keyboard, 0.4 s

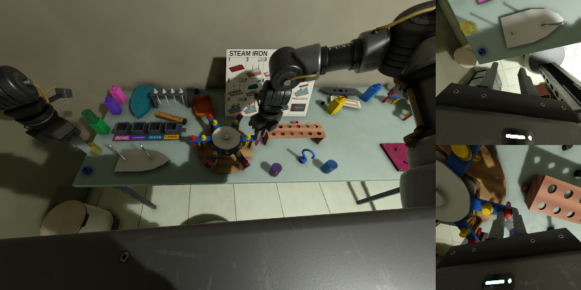R 170 524 383, 0 100 0, 86 0 51, 19. L -423 413 261, 0 100 0, 91 0 -42, 44. Base. Camera 1446, 0 84 54, 100 0 0

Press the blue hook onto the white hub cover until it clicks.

R> d1 r9 s1 z11
